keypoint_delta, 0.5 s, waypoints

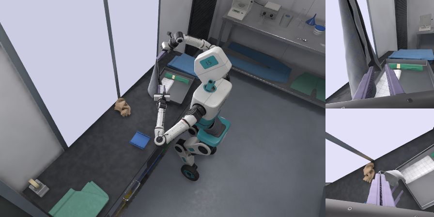R 33 1143 1416, -52 85 13, 80 42 42, 2. L 71 1421 1376, 0 17 99, 100 0 0, 31. Base. Camera 1639, 4 78 62, 100 -6 0

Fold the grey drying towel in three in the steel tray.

R500500500504502502497498499 L484500506498501500498501499 B499500500
